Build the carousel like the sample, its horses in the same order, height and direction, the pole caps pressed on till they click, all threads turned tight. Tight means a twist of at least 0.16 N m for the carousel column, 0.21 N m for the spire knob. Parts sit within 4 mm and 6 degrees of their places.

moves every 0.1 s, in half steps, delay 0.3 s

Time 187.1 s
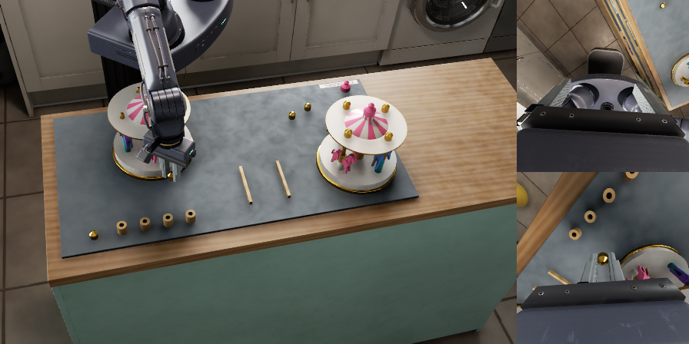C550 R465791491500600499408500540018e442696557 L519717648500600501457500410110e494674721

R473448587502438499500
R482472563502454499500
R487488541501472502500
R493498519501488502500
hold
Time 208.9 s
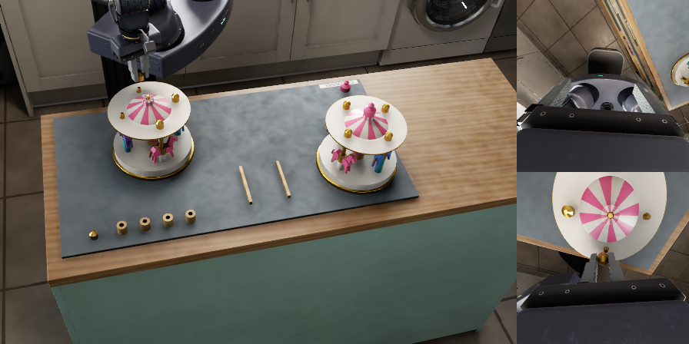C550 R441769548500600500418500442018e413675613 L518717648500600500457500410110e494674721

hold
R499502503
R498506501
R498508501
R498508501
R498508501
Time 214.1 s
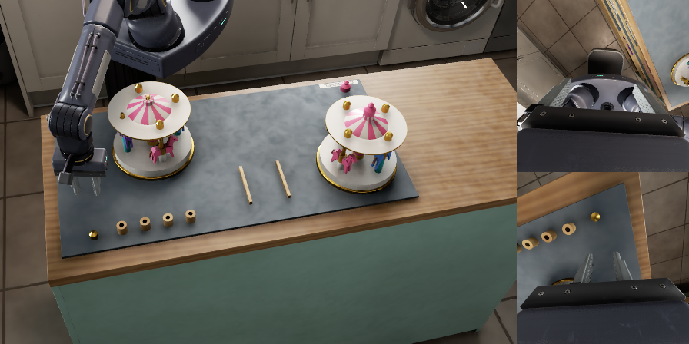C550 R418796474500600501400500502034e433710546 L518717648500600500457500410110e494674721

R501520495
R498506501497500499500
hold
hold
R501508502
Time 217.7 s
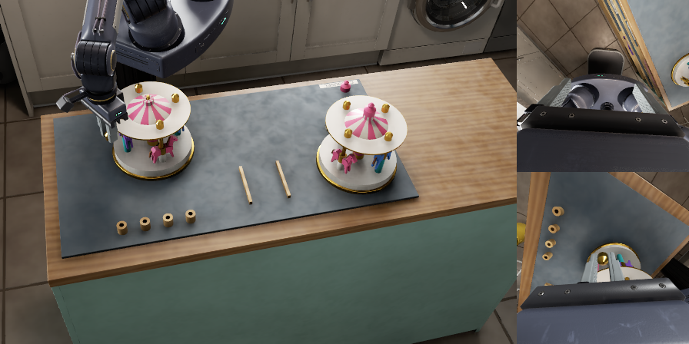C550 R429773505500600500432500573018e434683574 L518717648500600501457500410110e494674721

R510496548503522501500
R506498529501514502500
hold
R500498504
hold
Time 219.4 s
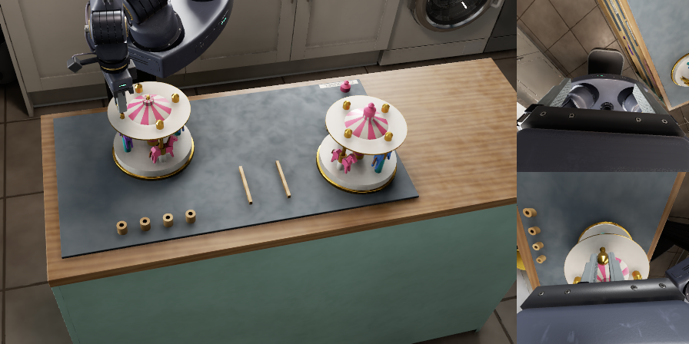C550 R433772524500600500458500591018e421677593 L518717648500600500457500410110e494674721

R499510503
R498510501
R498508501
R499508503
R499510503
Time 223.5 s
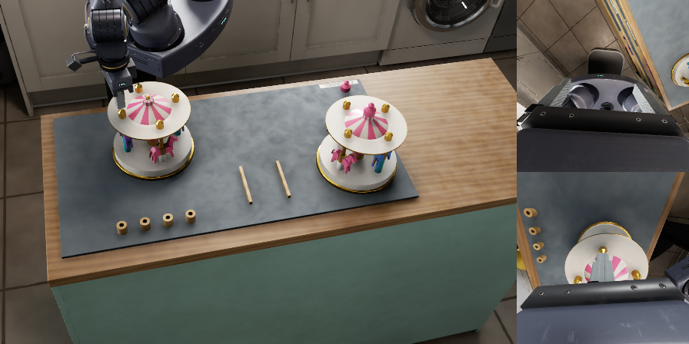C550 R433771524500600500458500591000e421676593 L518717648500600500457500410110e494674721

R499516503
R499522503
R498526501
R498528504
hold
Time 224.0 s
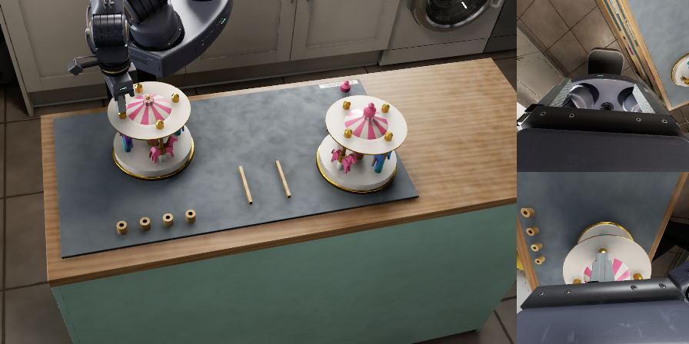C550 R433774524500600500457501590000e422677592 L518717649500600500457500410110e494674721

hold
hold
R498510504
R499492505
R505480523
R513470548
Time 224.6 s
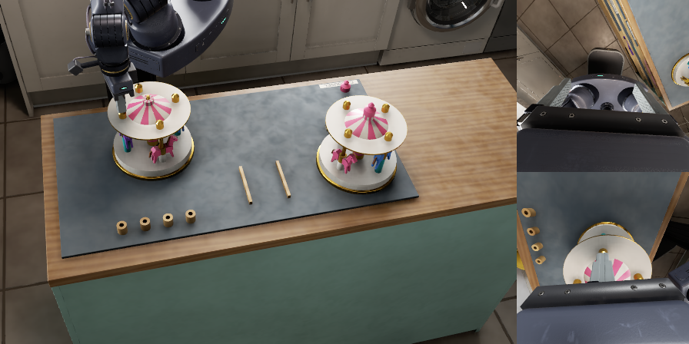C550 R433774524501600499457501591000e422677591 L518718649500600500457500410110e494674721

R522478574
R524492586
R523500584
R519504570
R511514540
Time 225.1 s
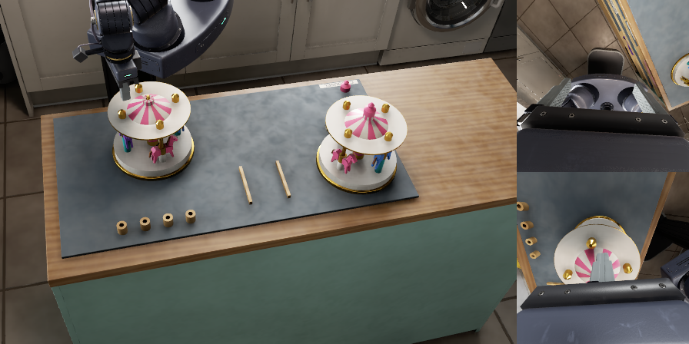C550 R436770534500600500458500591000e415676600 L518717648500600500457500410110e494674721

R504522514
R499524503
R501522502
R499522503
R498528504
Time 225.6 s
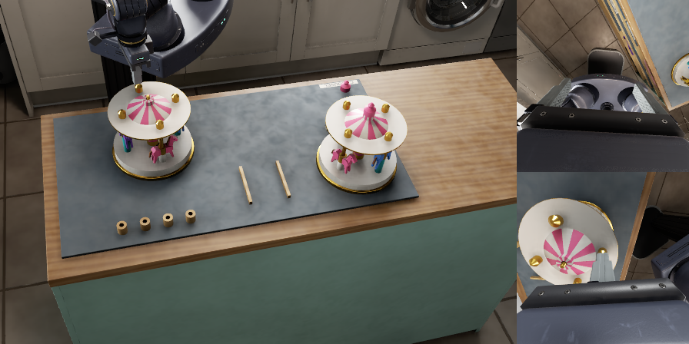C550 R440773548500600500457500591000e408677609 L518717648500600500457500410110e494674721

hold
R498528504
hold
hold
R498512504
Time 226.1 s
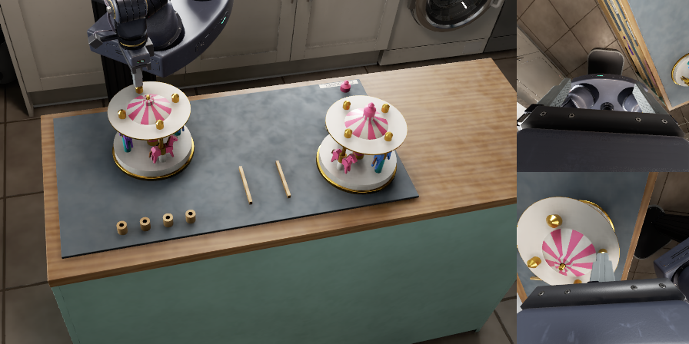C550 R440774548501600499458501591000e408677608 L518717649500600500457500410110e494674721

R498500504
R498488501
R501478502501500502540
R517482508500494500540
R537492515500488500540
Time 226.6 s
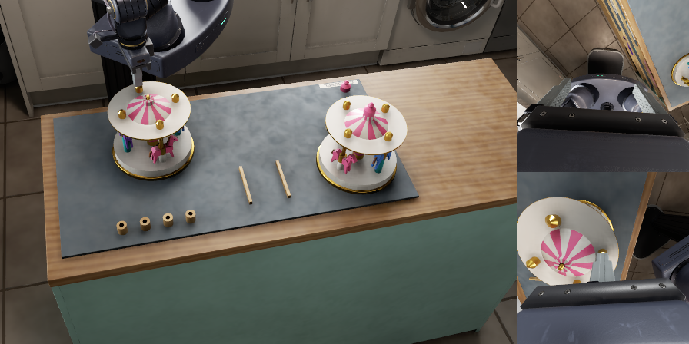C550 R440774548500600500458500591000e408677609 L518717648500600500457500410110e494675721

R566498523500478500539
R591500534500468500500
R607500540500464500500
R613500543500462500500
R615500542501460497500
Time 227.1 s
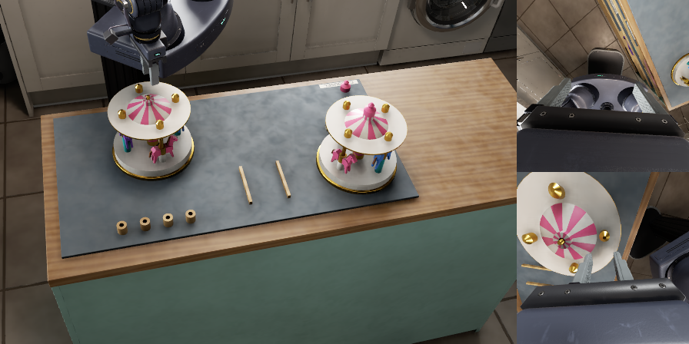C550 R451771552500600500447500585043e407677608 L518717648500600500457500410110e494674721

R615500542501460497500
R613506543500460500500
R613514543500460500500
R614526541501462497500
R618534543501460497500
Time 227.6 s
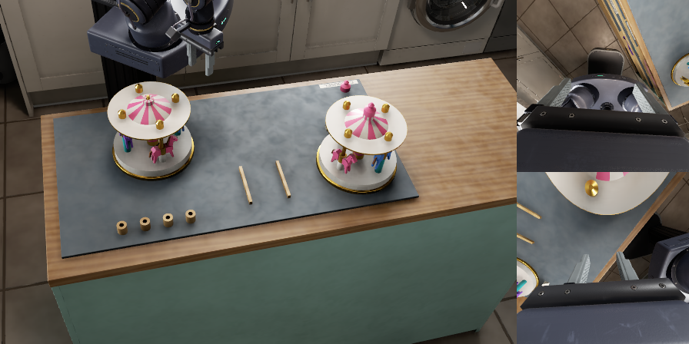C550 R482771563499600500419499559046e417677595 L518717648500600500457500410110e494674721

R616538544501460497500
R616540544499460498500
R612540542499460498500
R612540542500460500500
R615540542502460499500
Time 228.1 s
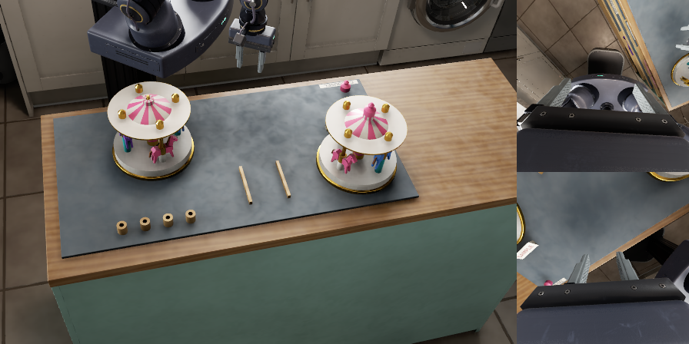C550 R514780575499600500403499525046e444680581 L519717648500600500457500410110e494674721

R616542539501460497500
R616540539499460498500
R617540541499460498500
R614540541499460498500
R611540540499462498500
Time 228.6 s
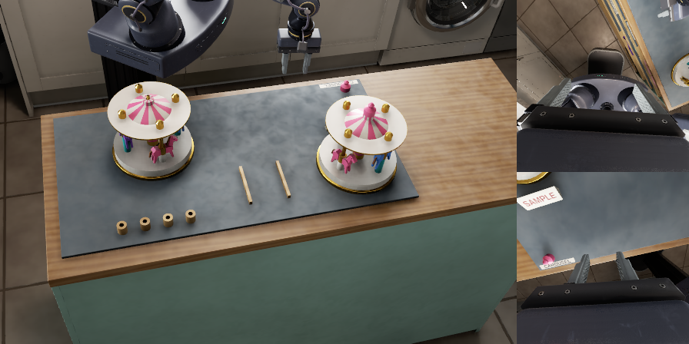C550 R545791586499600501401499488046e475692578 L519717648500600500457500410110e494674721

R606538536499464498500
R592532531501468497500
R565522521501476497500
R540512511499486498500
R518504503499494498500
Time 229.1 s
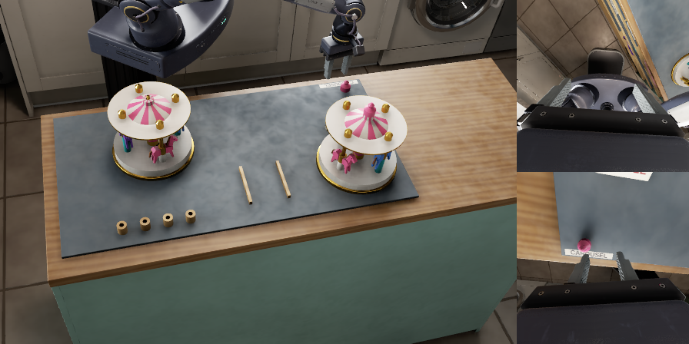C550 R576802597499600500411499454046e502713585 L519717648500600500457500410110e494674721

hold
hold
hold
hold
hold
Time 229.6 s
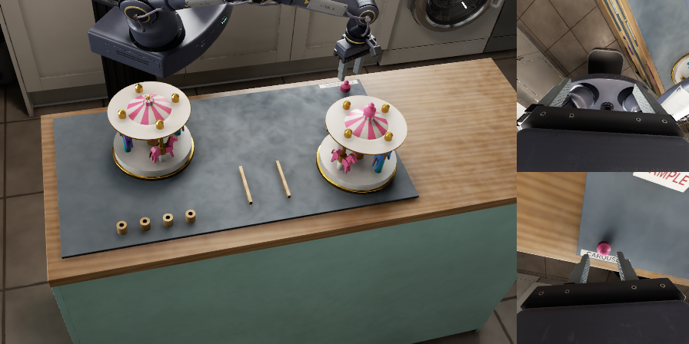C550 R584805600500600500416500445046e509723590 L519717649500600500457500410110e494674721

R499498498
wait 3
R496512500
R494526501500498500500
R494540501
R496546500
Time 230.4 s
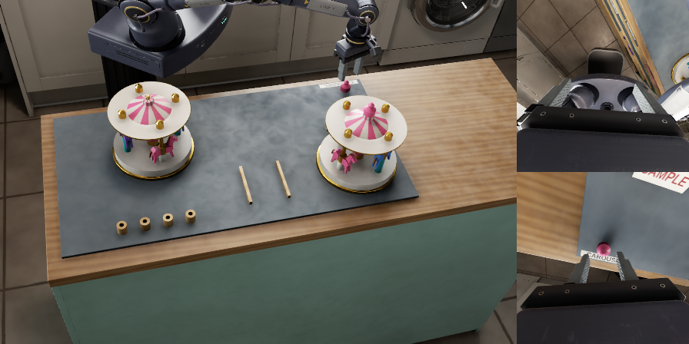C550 R584805599500600500416500446046e509723590 L519717648500600500457500410110e494674721

R497538499
R498526501
hold
R498502501
R498498501499500498460
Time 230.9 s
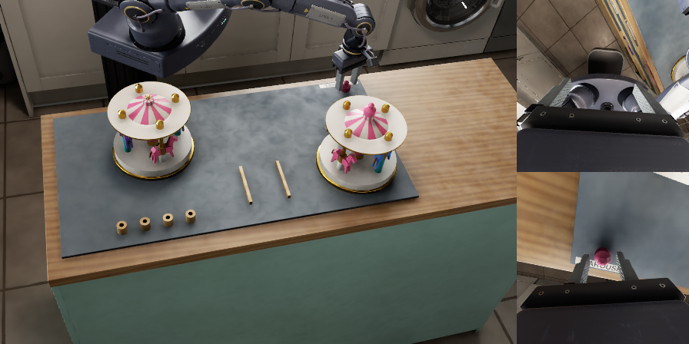C550 R583815599499600500417500445046e511727590 L519717648500600500457500410110e494674721

R498498501500500500460
R497498499500500500460
R497498499
R498498501500500500466
R498498501
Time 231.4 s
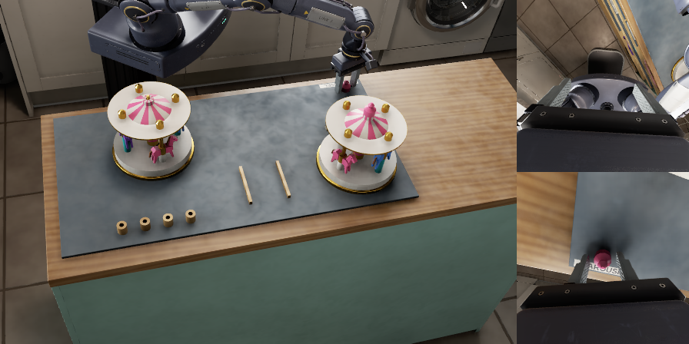C550 R583817600500600500417500445046e511728590 L519717649500600500457500410110e494674721

hold
hold
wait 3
R496482500
R491466496500496500500
R470460486500484500500
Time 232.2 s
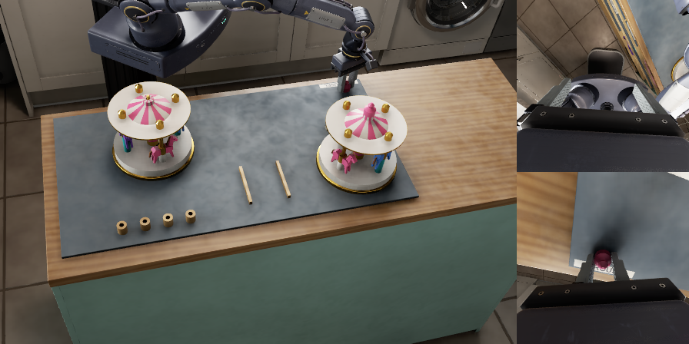C550 R583817600500600500417500445028e511728590 L519717648500600500457500410110e494674721

R444460473500470500500e456448454
R417456460500454500500
R395456447500442500500
R383456443500436500500
R381456444501436502500
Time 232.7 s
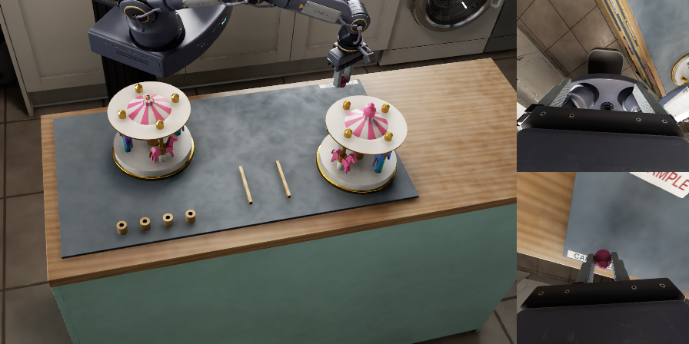C550 R577809597500600500424500435028e505720585 L519717649500600500457500410110e494674721

R383454443499436503500
R383454443499434503500e388454456
R382454441501432502500
R385456442501434502500
R380454442501434502500
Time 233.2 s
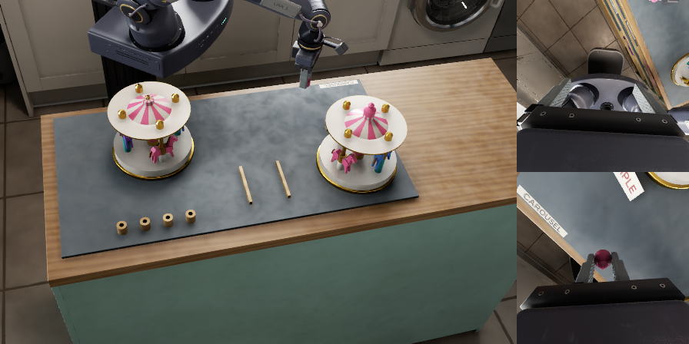C550 R547797582501600500471500404028e479701569 L519717648500600500457500410110e494674721

R381456444498434501500
R384456444498434501500
R383454443501434502500
R383454443501434502500
R387456445500436500500
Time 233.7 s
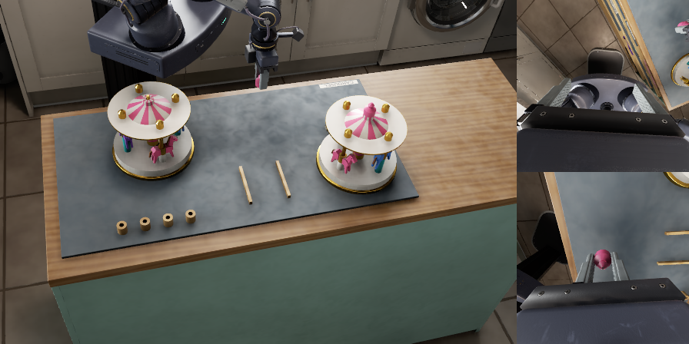C550 R515785566501600500533499406028e446689567 L518717648500600500457500410110e494674721

R387456445498436501500
R383454443498434501500
R384456444500434500500
R386456443501434502500
R390458447498436501500
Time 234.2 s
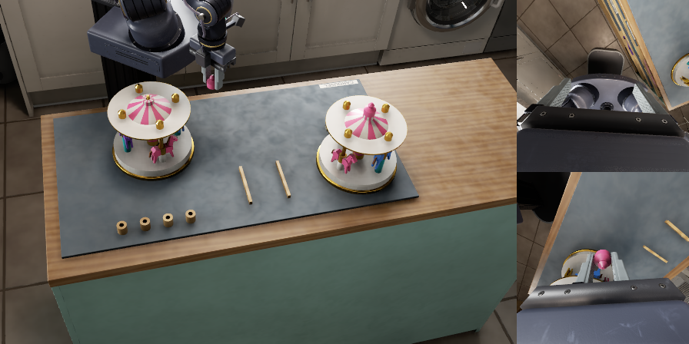C550 R484774550501600500582499442028e425678587 L518717648500600500457500410110e494674721

R404464453498444501500
R431476467501458502500
R457486479501474502500
R479494492498488501500
hold
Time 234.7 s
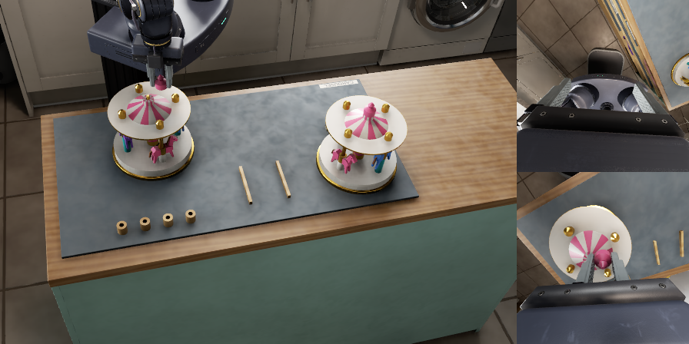C550 R454762535501600500600499496028e422674601 L518717648500600500457500410110e494674721

hold
hold
hold
hold
hold
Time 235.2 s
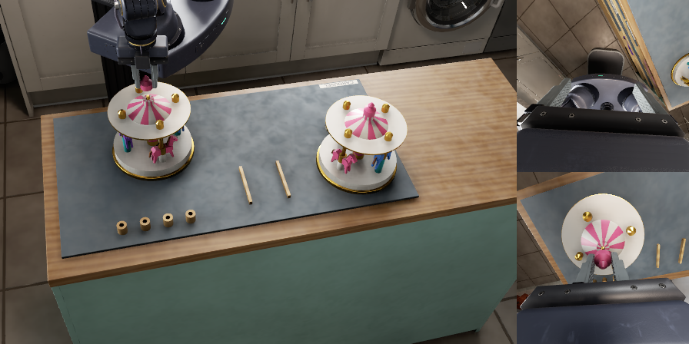C550 R448761532500600500600500508028e423674601 L518717648500600500457500410110e494674721

R500500504
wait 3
R500500500
R499504498
R499506498497500499500
R497506499495500499500
R498506501
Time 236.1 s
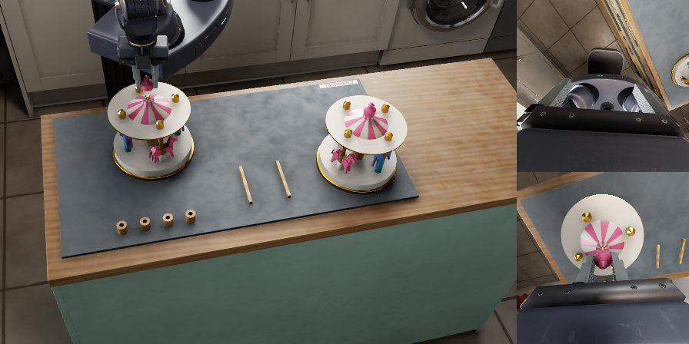C550 R448761533500600500600500508028e423674601 L518717648500600500457500410110e494674721

R499508503
R499510503
R498510501
R498510501
R499508503
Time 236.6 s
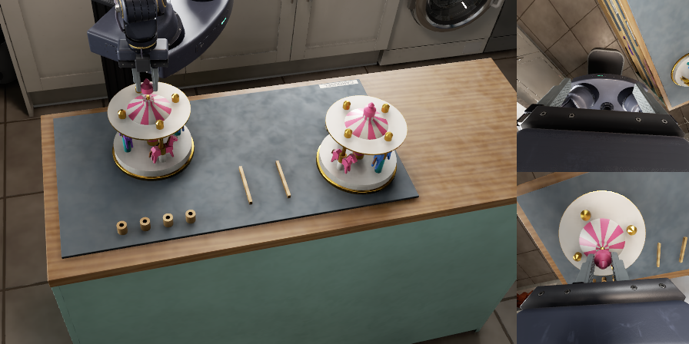C550 R448763532501600497600500508028e423674601 L518717648500600500457500410110e494674721

R499508503
R499508503
R498510501
R498510501
R499506503
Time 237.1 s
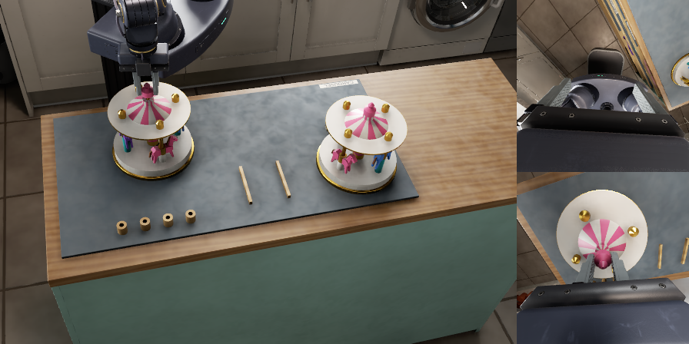C550 R448766532501600497600500508028e423675600 L518717648500600500457500410110e494674721

R499498503
hold
hold
hold
hold
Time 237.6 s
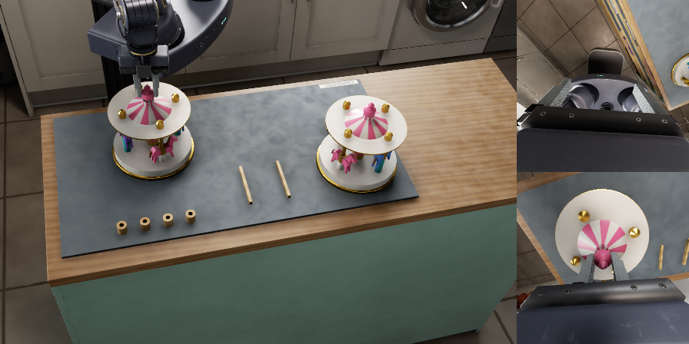C550 R448768532501600497600500508028e423675599 L518717648500600500457500410110e494674721

hold
R497498502500522500500
R497498502500550500500
R499498503500576500500
R499500503500596500500
R498500504500606500500
R498498504500608500500
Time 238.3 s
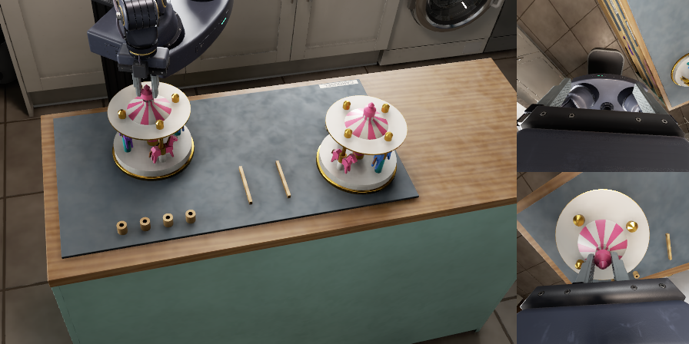C550 R448768532500600497598500483028e423675599 L518717648500600500457500410110e494674721

R498500504500610500500
R499500503500610500500
R500500504500608500500
R500500504500608500500
R499500503500610500500
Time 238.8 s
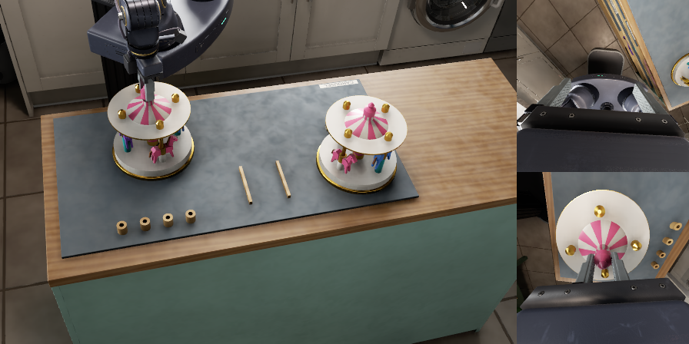C550 R448768532498600499538500407028e423675599 L518717648500600500457500410110e494674721

R499500503500610500500
R499500503500608500500
R501500502500610500500
R501500502500612500500
R501500502500608500500
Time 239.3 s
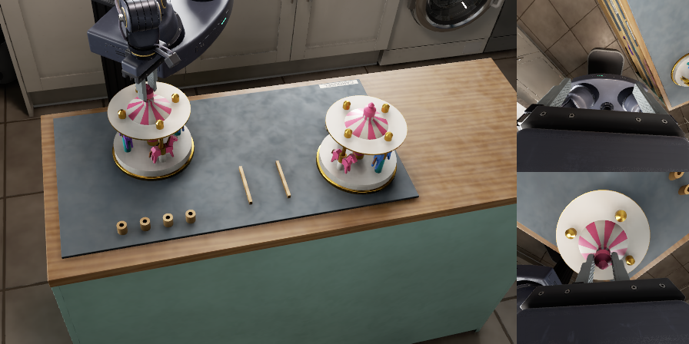C550 R448768533498600501440500420028e423675598 L518717648500600500457500410110e494674721

R499500503500610500500e508498502
R499500503500610500500
R501500502500612500500
R501500502500610500500
R500500500500608500500
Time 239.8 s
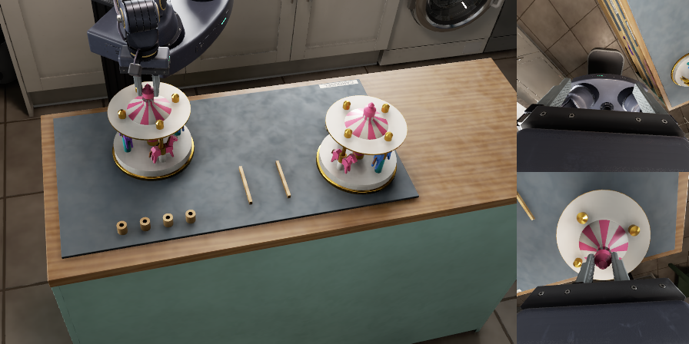C550 R449768533500600503401500510028e424675597 L518717648500600500457500410110e494674721

R500500500500610500500
R498500501500610500500
R498500501500608500500
R498500501500610500500
R498500501500608500500
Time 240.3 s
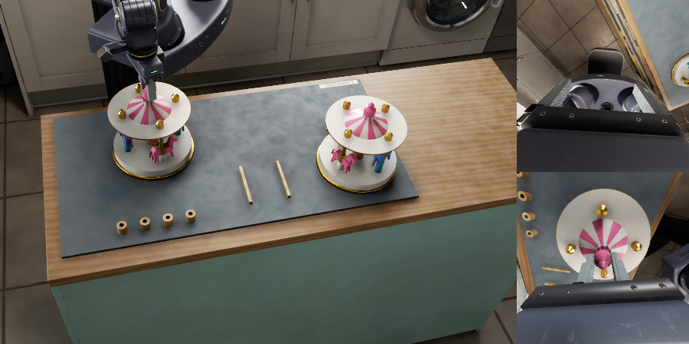C550 R449768532502600502459500591028e425675598 L518717648500600500457500410110e494674721

R498502501500610500500e510498505
R498502501500604500500
R499502503500586500500
R499502503500564500511
R499502503500534500500
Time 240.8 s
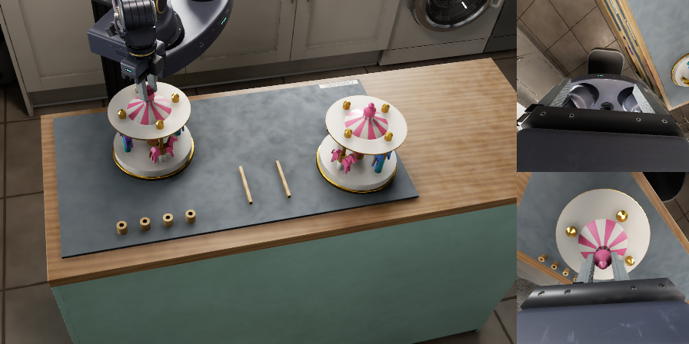C550 R449768532502600499557500582028e426674599 L518717648500600500457500410110e494674721

hold
hold
R501500502
hold
hold
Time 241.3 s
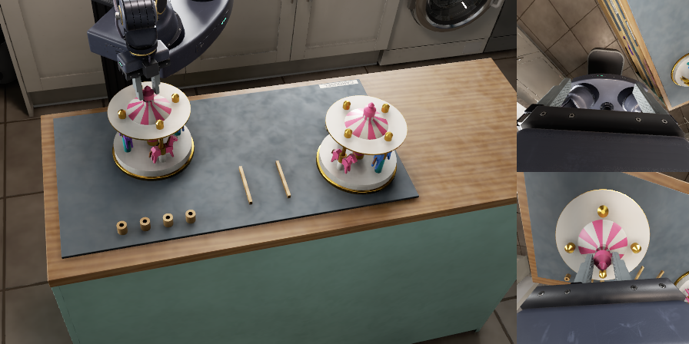C550 R449768532501600498584500554039e427674600 L518717648500600500457500410110e494674721

hold
hold
hold
hold
hold
